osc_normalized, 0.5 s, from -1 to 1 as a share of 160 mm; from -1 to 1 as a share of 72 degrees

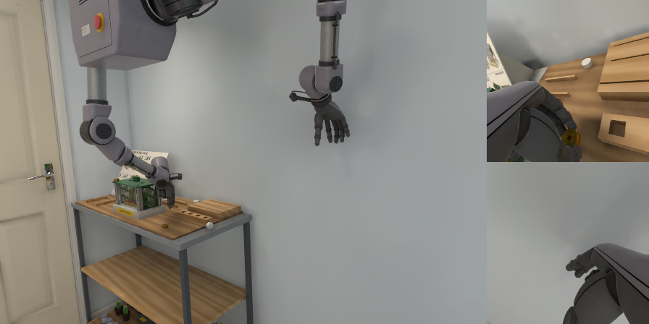R 487 -387 366, 0 0 -100, 100 0 0, 96, tips 15 -12 123, 26 105 124, 5 106 125, -16 106 122, -40 102 103. L 339 321 64, 0 0 -100, -70 -72 0, 19, tips 15 -29 124, 22 -63 126, 5 -63 125, -12 -41 58, -27 -38 53. Base. Camera -472 -865 453, 74 66 -14, 66 -75 -4

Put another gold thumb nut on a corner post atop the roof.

[0.000, 0.000, 0.000, 0.000, 0.000, 0.000, -1.00, 0.000, 0.000, 0.000, 0.000, 0.000, 0.000, 0.000, 0.000, 0.000, 0.000, 0.000, 0.000, 0.000, 0.000, 0.000, -0.004, 0.051, 0.330, 0.004, 0.003, 0.279, 0.91, -0.003, 0.000, 0.001, 0.006, -0.008, 0.006, 0.000, -0.013, 0.007, -0.001, -0.005, -0.010, -0.002, -0.008, -0.013, 0.000, 0.000, 0.000]
